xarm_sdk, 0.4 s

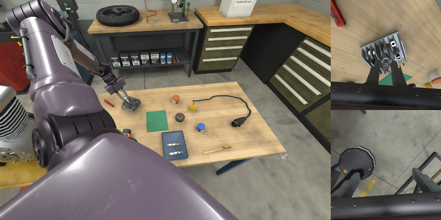R 299 -463 288, 0 0 -100, 0 -100 0, 110. L 325 609 78, 15 -40 -91, 98 -8 20, 22. Base. Head 43 53. Camera 107 52 659, 44 41 -80, 69 -73 0
right.set_servo_cartesian([299.2, -462.8, 287.6, 180.0, 0.1, 0.0])
right.set_gripper_position(850)
left.set_servo_cartesian([324.9, 609.4, 77.9, 167.5, 22.0, 80.4])
left.set_gripper_position(169)
base.move(0.0, 0.0, 0.0)
head.move(43.3, 52.7)

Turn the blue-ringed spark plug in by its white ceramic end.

right.set_servo_cartesian([299.5, -462.9, 287.5, 180.0, 0.1, 0.0])
left.set_servo_cartesian([325.7, 610.2, 78.1, 179.8, 25.0, 110.9])
base.move(-0.1, 0.0, 0.0)
